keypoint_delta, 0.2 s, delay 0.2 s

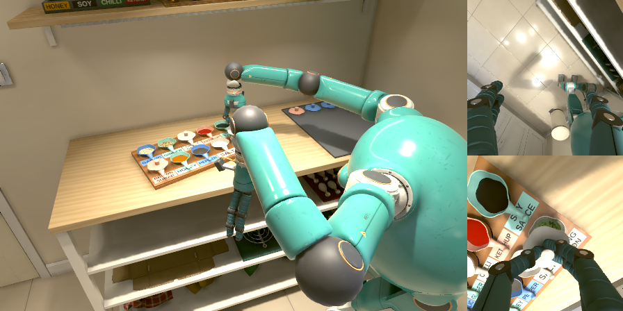R -16 627 1163, -1 100 0, 94 1 -35, 5, tips 0 -11 144, 12 5 146, -12 15 146. L 17 522 541, -1 100 0, 49 0 87, 126, tips 0 75 145, 12 -74 147, -12 -74 147. Base. Camera 1578, -2 56 83, 100 4 0

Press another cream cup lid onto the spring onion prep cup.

R501520516513501488505499493t500507497i500497499m500491497 L500500500 B500500500
